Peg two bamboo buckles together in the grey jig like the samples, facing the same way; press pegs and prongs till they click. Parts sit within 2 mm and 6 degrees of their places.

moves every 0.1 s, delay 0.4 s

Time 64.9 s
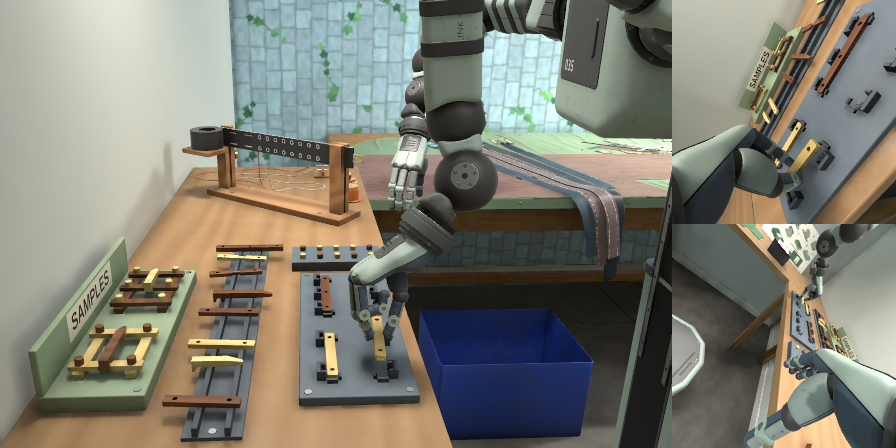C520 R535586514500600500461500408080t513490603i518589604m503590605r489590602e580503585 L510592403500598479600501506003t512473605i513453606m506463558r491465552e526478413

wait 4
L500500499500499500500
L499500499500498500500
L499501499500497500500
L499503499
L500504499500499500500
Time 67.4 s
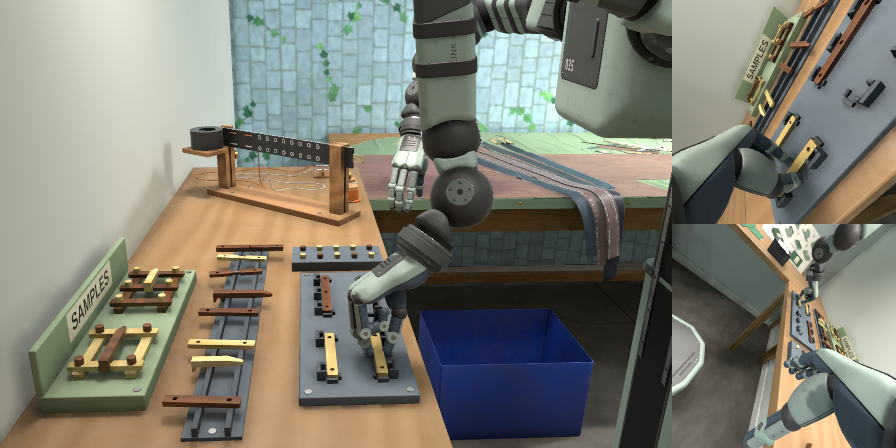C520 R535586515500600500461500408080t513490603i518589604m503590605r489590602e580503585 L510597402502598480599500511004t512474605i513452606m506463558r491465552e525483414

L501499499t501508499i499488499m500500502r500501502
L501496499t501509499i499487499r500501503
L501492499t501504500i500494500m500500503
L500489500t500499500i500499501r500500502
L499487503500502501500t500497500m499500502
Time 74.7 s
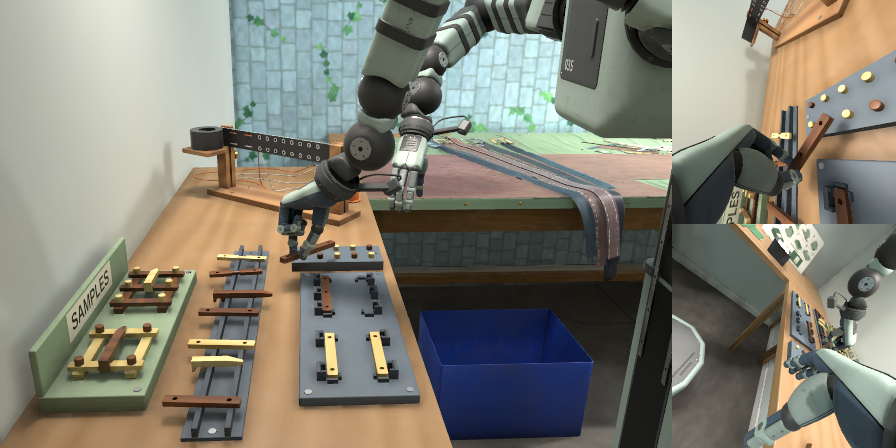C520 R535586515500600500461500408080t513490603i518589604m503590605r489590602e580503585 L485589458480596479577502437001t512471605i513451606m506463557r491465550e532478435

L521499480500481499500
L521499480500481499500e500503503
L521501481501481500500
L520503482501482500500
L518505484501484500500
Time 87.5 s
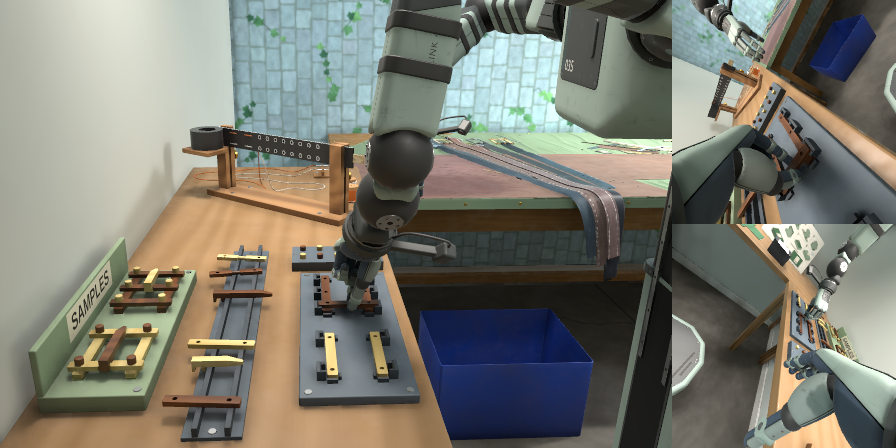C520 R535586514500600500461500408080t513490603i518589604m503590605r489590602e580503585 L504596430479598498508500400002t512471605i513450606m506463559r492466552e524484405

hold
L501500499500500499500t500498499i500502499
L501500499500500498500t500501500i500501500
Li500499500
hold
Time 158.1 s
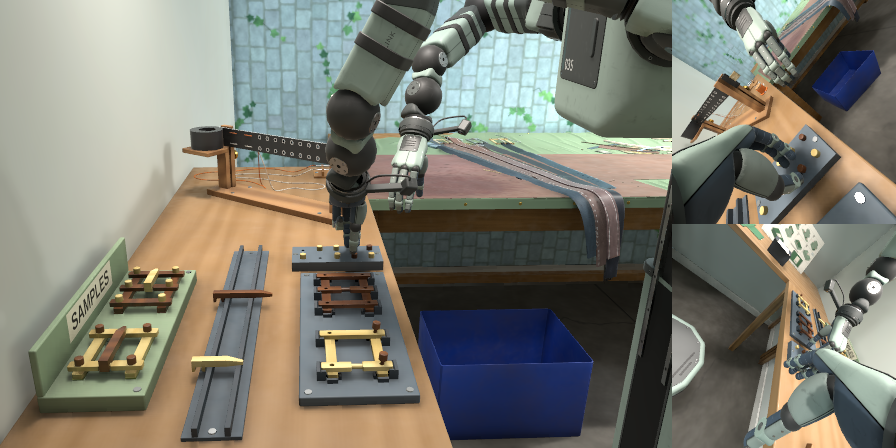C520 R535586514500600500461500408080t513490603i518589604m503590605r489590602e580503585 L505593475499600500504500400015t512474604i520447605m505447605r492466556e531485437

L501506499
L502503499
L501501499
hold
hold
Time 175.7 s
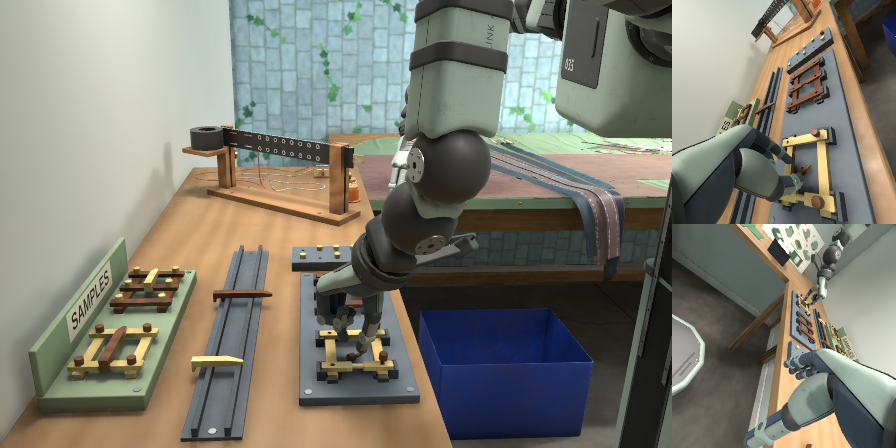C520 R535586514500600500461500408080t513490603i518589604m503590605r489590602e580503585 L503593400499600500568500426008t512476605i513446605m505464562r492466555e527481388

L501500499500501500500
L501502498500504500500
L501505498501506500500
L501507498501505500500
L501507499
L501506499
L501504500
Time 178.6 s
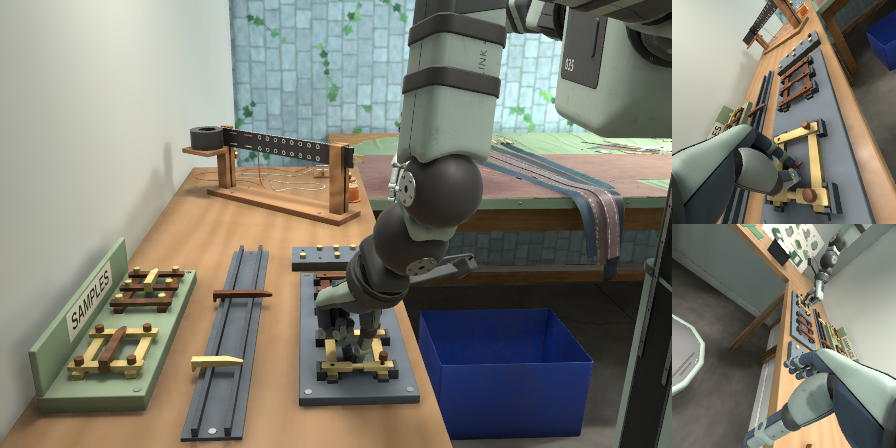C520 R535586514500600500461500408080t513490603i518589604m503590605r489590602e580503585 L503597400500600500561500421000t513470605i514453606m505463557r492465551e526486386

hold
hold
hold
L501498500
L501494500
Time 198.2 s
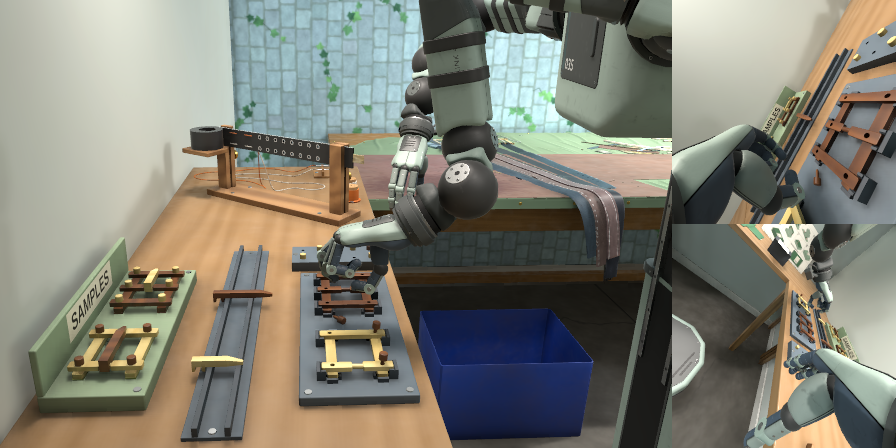C520 R535586515500600500461500408080t513490603i518589604m503590605r489590602e580503584 L500588422465593491592533480008t514476590i515447591m505463562r492466555e531489440

L503501502t500499501i500499501m500500501r500500501e500498501
Le499497497
L502500499500501500500t500500501e500500499
hold
Le501501503
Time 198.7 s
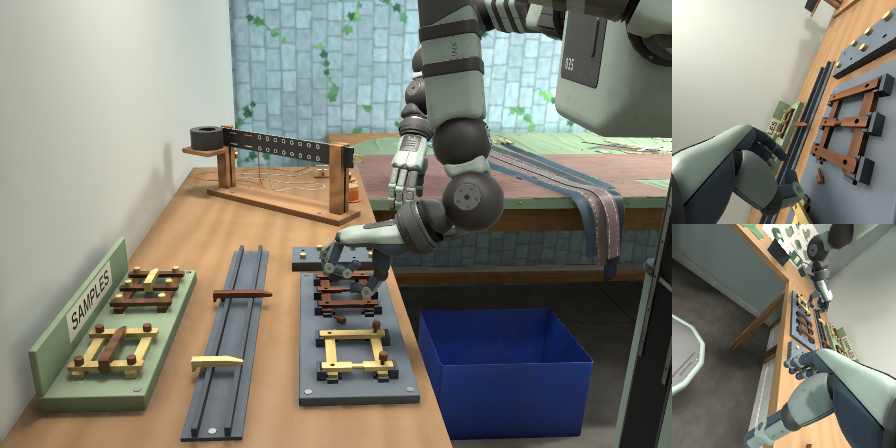C520 R535586514500600500461500408080t513490603i518589604m503590605r489590602e580503584 L500588422460591493586535464006t514475590i515448591m505464562r492466555e530487437

L501500500500501500500e501502503
hold
hold
hold
hold
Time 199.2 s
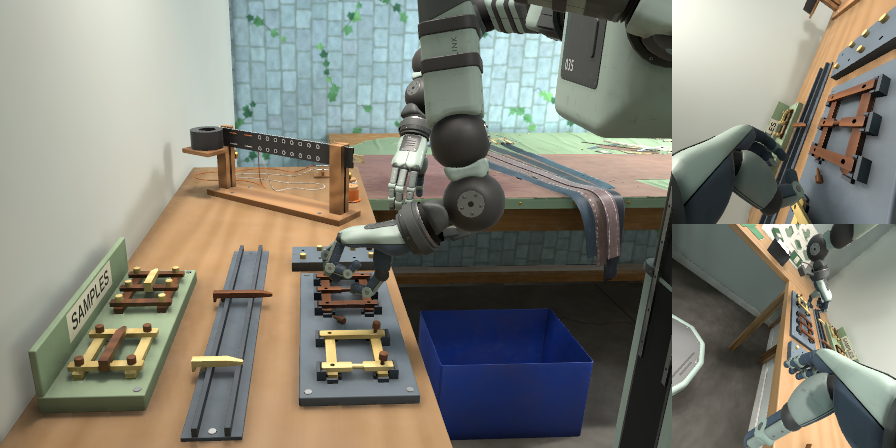C520 R535586514500600500461500408080t513490603i518589604m503590605r489590602e580503585 L500588422460591493586535463007t514475591i515447592m505463562r492466556e530486436

hold
Le496500491
hold
Le494501485
Le494502484
Le493503481
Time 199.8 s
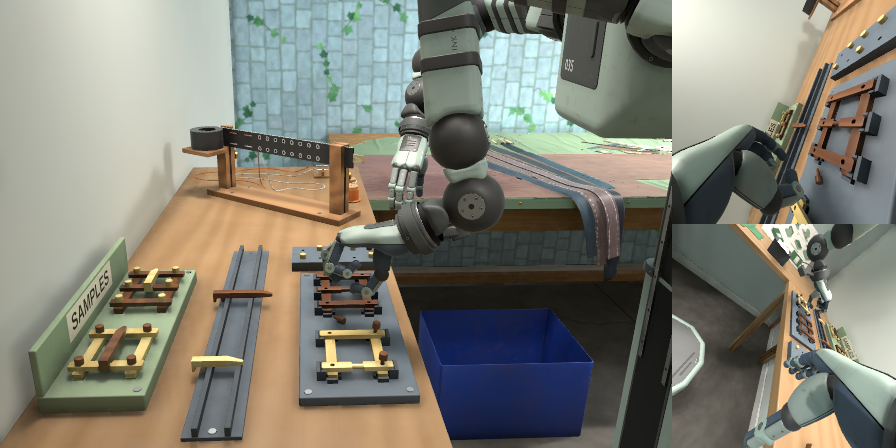C520 R535586514500600500461500408080t513490603i518589604m503590605r489590602e580503585 L500588423460591493586535462007t514475591i515447592m505463562r492466556e530487437

Le493504480
Le493505479
Le494504478
Le494504474
Le494504470
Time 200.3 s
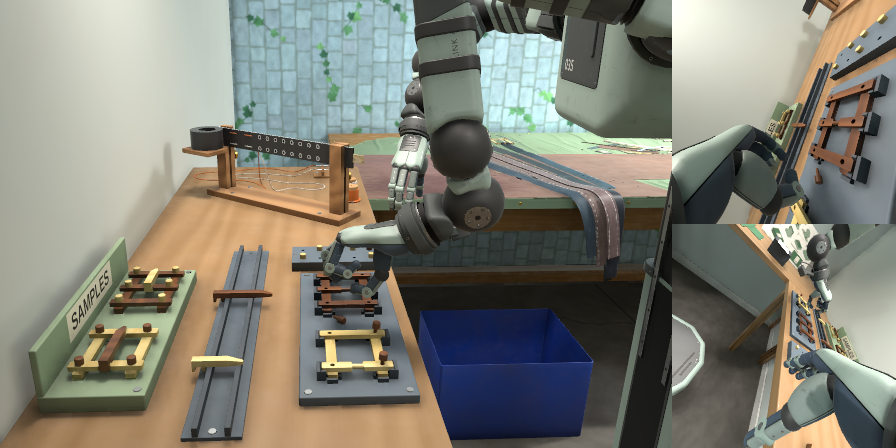C520 R535586514500600500461500408080t513490603i518589604m503590605r489590602e580503585 L500588423460591493586535462007t514475591i515447592m505463562r492466556e527487429

Le495505466
L501499499e495507454
Le495511435
L500499496501499501500e499511443
Le503511455
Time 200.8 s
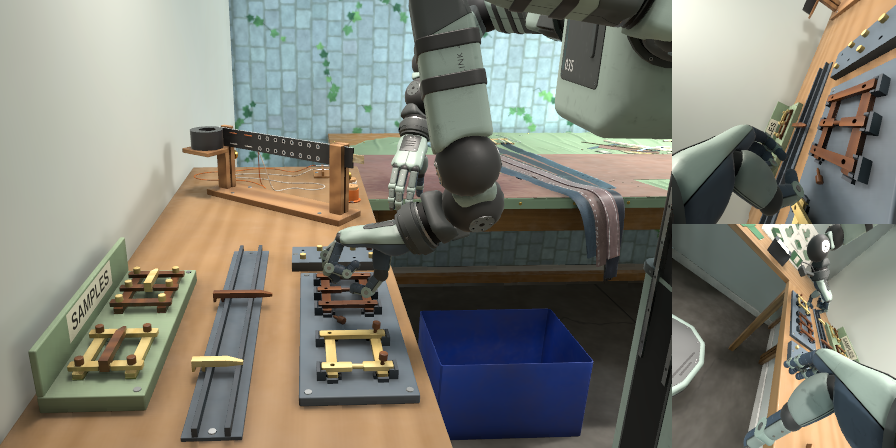C520 R535586514500600500461500408080t513490603i518589604m503590605r489590602e580503585 L500588422460591493586535462007t514475591i515447592m505463562r492466556e524490419

L501499500e506511454
Le509513453
Le512517454
L501499498e516518457
L501499498500502501500e514516465
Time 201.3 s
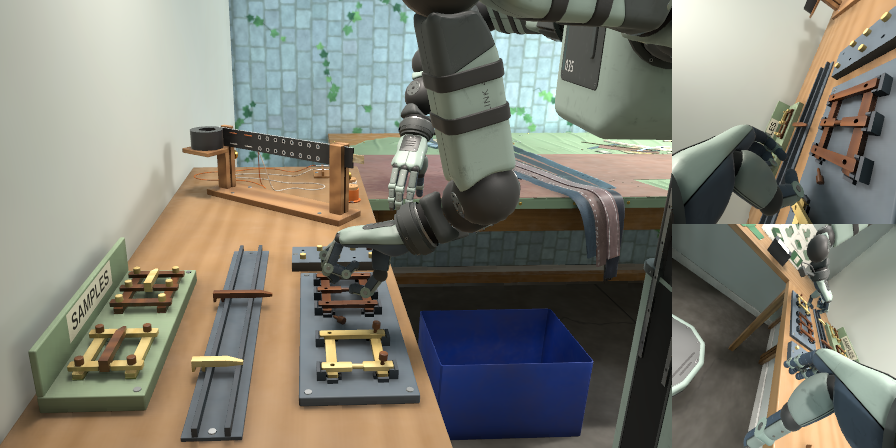C520 R535586514500600500461500408080t513490603i518589604m503590605r489590602e580504585 L500588422460591494586535463007t514475591i515447592m505463562r492466556e523494396

L502500498498507502500e510510482
L502500499497511503500
L502501500496514504500
L502502500496517504500
L502501499495518504500
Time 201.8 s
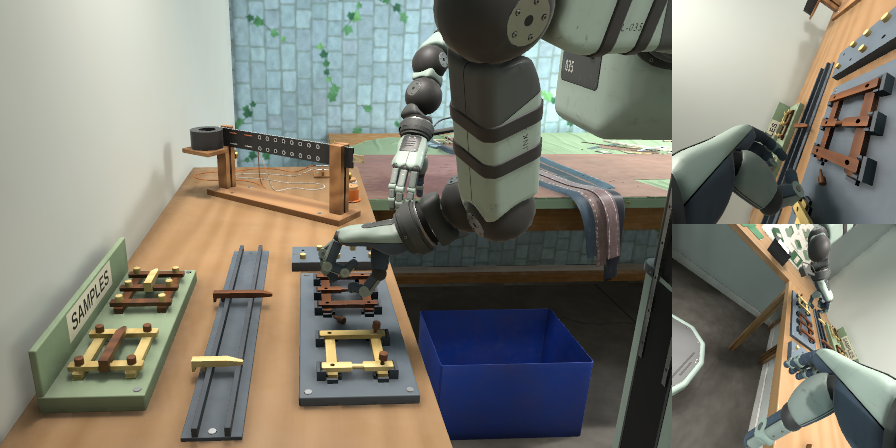C520 R535586514500600500461500408080t513490603i518589604m503590605r489590602e580504585 L500588422459591494585536461007t514475591i515447592m505463562r492466556e529503374

L502500499495517504500
L502500499495517505500
L501500499496517505500
L501501499496517504500
L501501499495517504500
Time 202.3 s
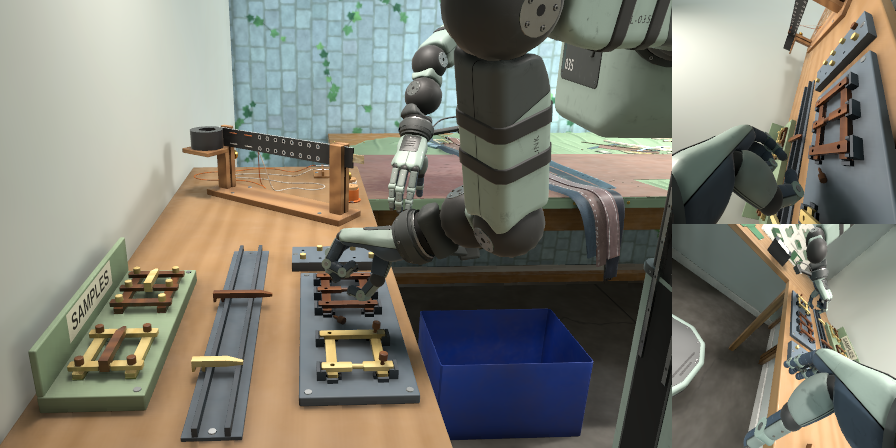C520 R535586514500600500461500408080t513490603i518589604m503590605r489590602e580503585 L500588422452587499567537436007t514475591i515447592m505463562r492466556e530502372

L501500499495517505500
L501500499495517504500
L501500499495517504500
L501500500495517505500
L501501499496517505500
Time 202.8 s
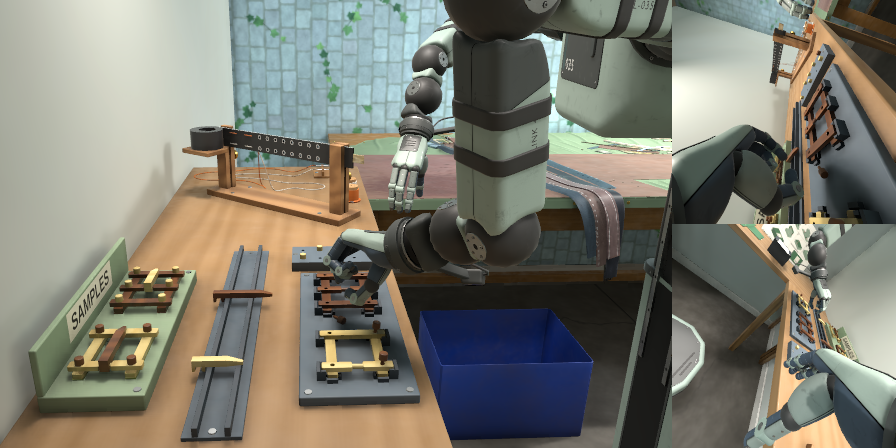C520 R535586514500600500461500408080t513490603i518589604m503590605r489590602e580503585 L500589422445583508540535415007t514475591i515447592m505463562r492466556e530499372

L501500499496517504500
L501500499495517504500
L500500499495517504500
L500500499495517504500
L501500499495517505500
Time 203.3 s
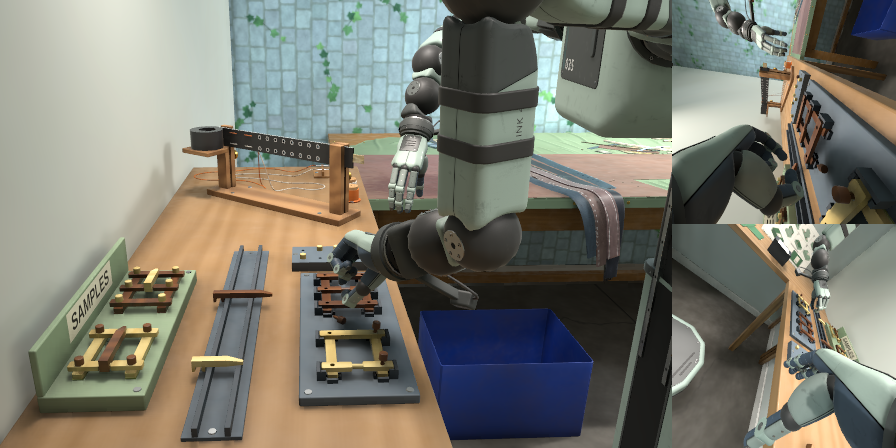C520 R535586514500600500461500408080t513490603i518589604m503590605r489590602e580503585 L500589422443580519509529405007t514475591i515447592m505463562r492466556e529496374

L501501499495517505500
L501501499495517504500
L500500499495517504500
L500500499496517505500
L500500500496517505500
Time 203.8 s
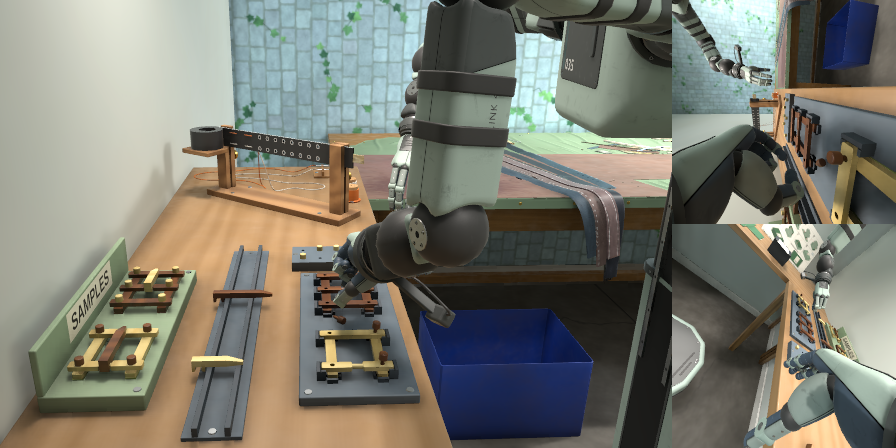C520 R535586514500600500461500408080t513490603i518589604m503590605r489590602e580503585 L500589422444577530476519405007t514475591i515447592m505463562r492466556e528494379

L501502500495517504500
L500504499495516504500
L500508499496514504500
L501512500497512503500
L501514500498508502500
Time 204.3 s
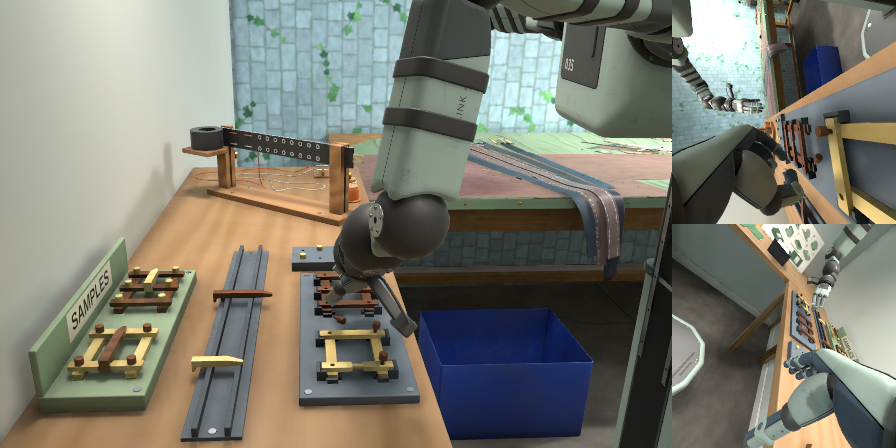C520 R535586514500600500461500408080t513490603i518589604m503590605r489590602e580503585 L500589423449576540446508416007t514475591i515447592m505463562r492466556e526493384

L501511500499504501500
L501507499499502501500
L501503499
hold
hold
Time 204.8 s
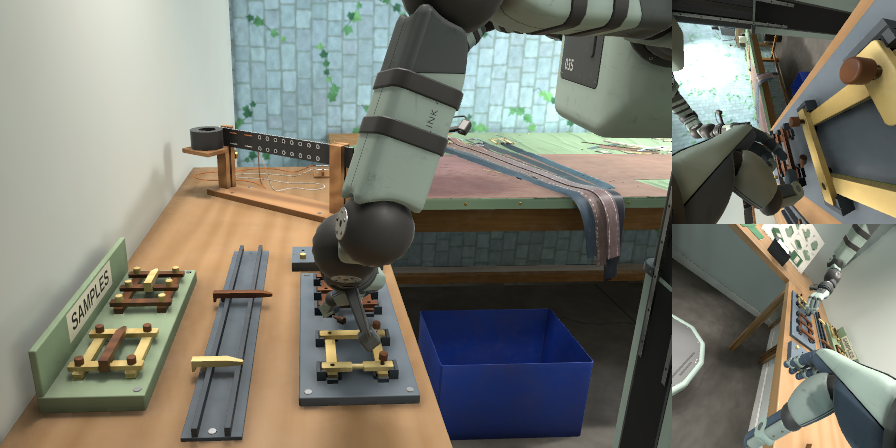C520 R535586514500600500461500408080t513490603i518589604m503590605r489590602e580503585 L499595423454576546429500429007t514475591i515447592m505463562r492466556e524498388

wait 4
L501500500
L501501500
L501503500
L501505500
L500506499
L500506499
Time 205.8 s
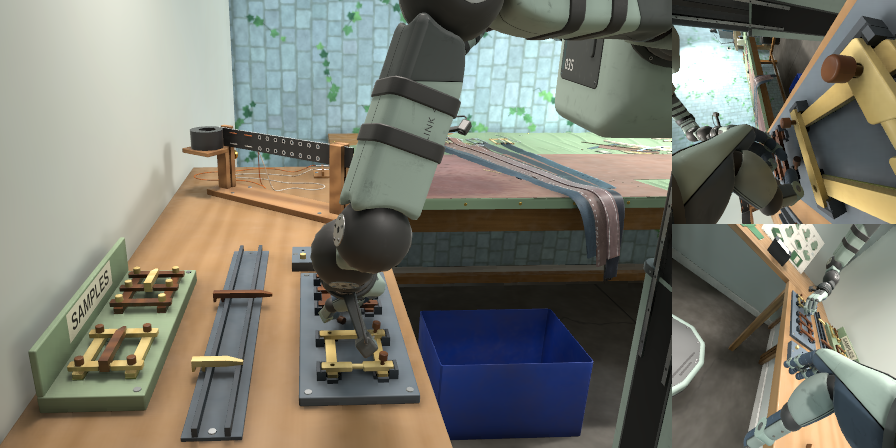C520 R535586514500600500461500408080t513490603i518589604m503590605r489590602e580503585 L499597423455576546428499430007t514475591i515447592m505463562r492466556e524500388

L501504500
L502502500
L501501500
hold
L501501499500500499500
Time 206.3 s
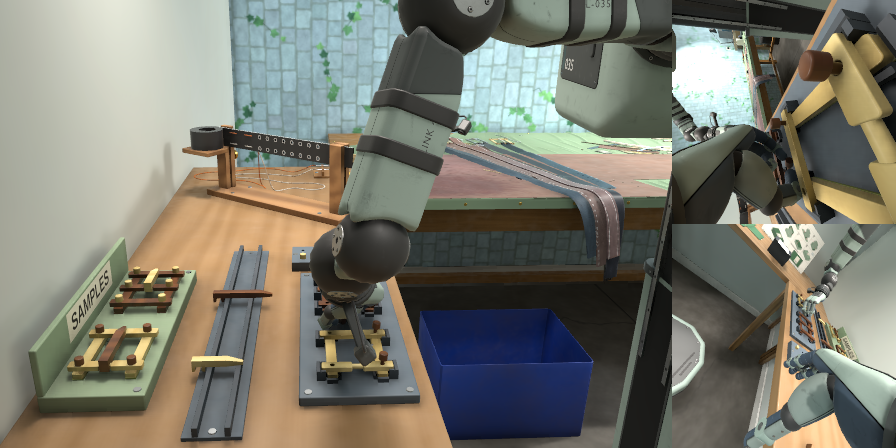C520 R535586514500600500461500408080t513490603i518589604m503590605r489590602e580503585 L499599423455576546428499430007t514475591i515447592m505463562r492466556e524503388

hold
Lt501500500i500499500
L501501500500501501500t501498500i500503500
Lt500496500i500505500
L502501499499502501500
Lt500497500i500505500
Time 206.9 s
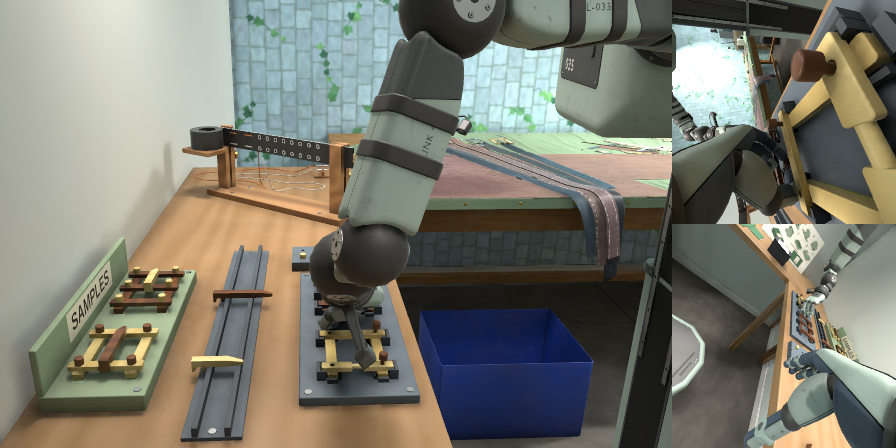C520 R535586514500600500461500408080t513490603i518589604m503590605r489590602e580503585 L499600423455577546428500430007t514475591i515447592m505463562r492466556e524503388

L501501499t501498500i501505500
Lt501498500i501505500
Lt500501499i500501499
Lt500499498i500502498m500500498r500500498
L500501498m500500497
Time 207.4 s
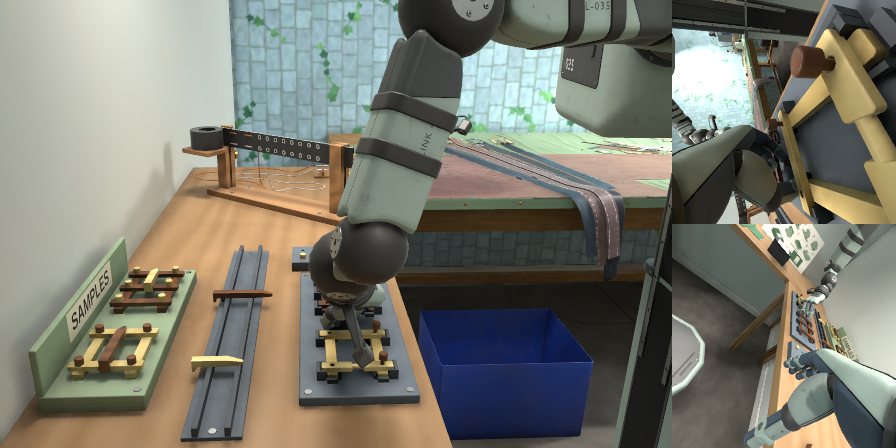C520 R535586514500600500461500408080t513490603i518589604m503590605r489590602e580503585 L500600423455576547427499432002t514471591i515450592m505463562r492466556e524503389

L501499498t501496499i501503499r500500497
L501495498m500500497
L501489499t500498500i500502500r500500498
L501483500m500500498r500500498
L502479500r500499498
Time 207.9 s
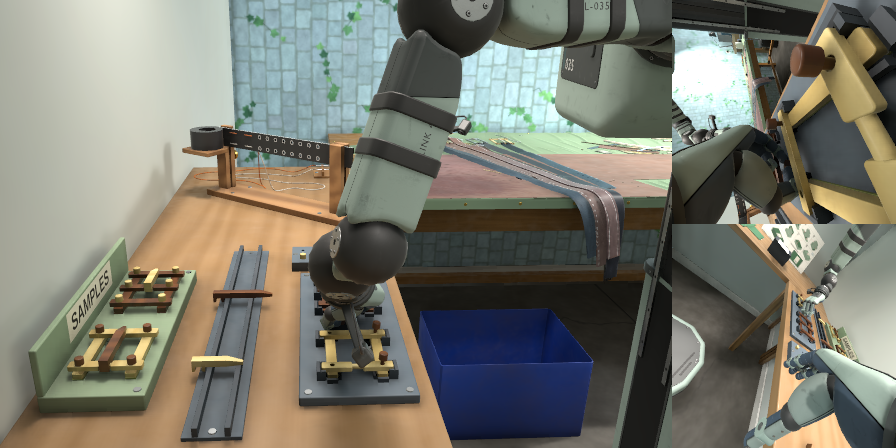C520 R535586514500600500461500408080t513490603i518589604m503590605r489590602e580503585 L499600423455576547427499432001t514471590i515452591m505463561r492466554e524503389

L501478501
L501480502501499499500
L501483503502497496500
L501488506503493493500
L502493509504490490500
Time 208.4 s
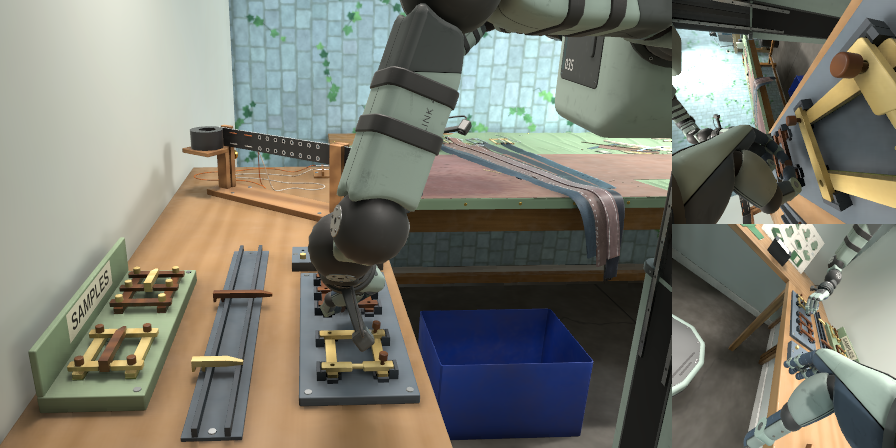C520 R535586514500600500461500408080t513490603i518589604m503590605r489590602e580503585 L499594423455576546427498432000t514471590i515452592m505463557r492466551e524497389

L502497511505489489500
L502498512506488488500
L502499513506488488500
L502499513506488488500
L502499512506487488500
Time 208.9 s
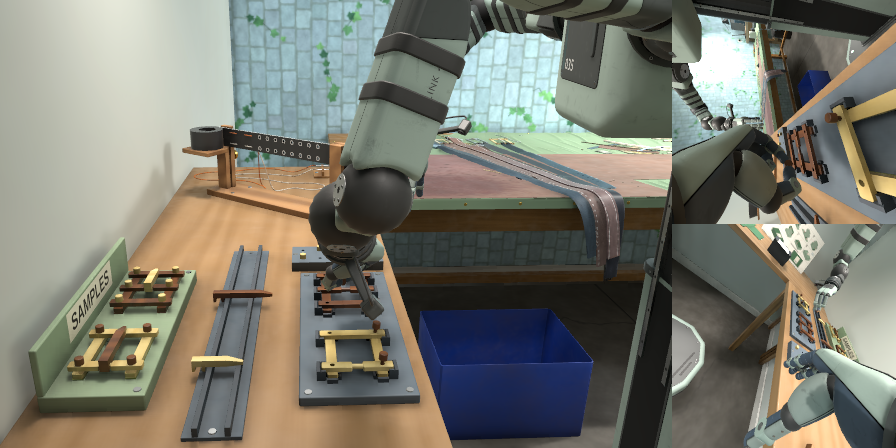C520 R535586514500600500461500408080t513490603i518589604m503590605r489590602e580503585 L500586425458579545434508425000t514471590i515452592m505463557r492465550e525491388

L502499512506487488500
L502499512505488488500
L502499512505488487500
L502499513506488487500
L502499512506488488500
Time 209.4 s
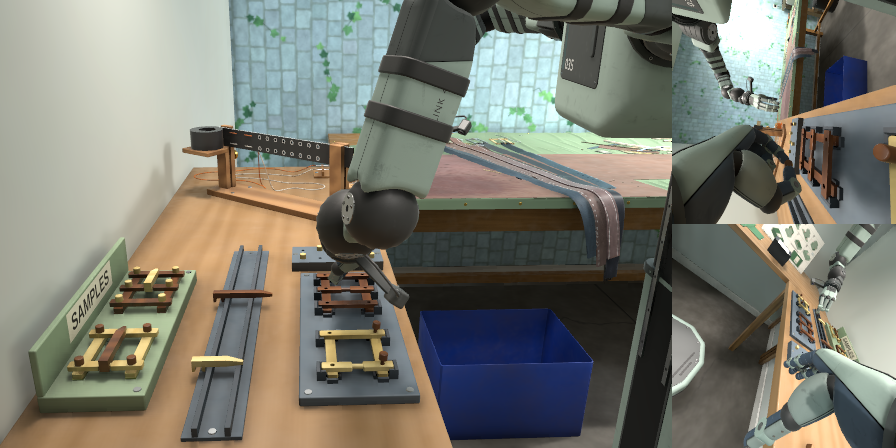C520 R535586514500600500461500408080t513490603i518589604m503590605r489590602e580503585 L500586432466583545457529415000t514471590i515452592m505463557r492465550e525494385

L502499512505488488500
L502499512505488488500
L502500512506487488500
L502500512506487488500
L502499512506488488500
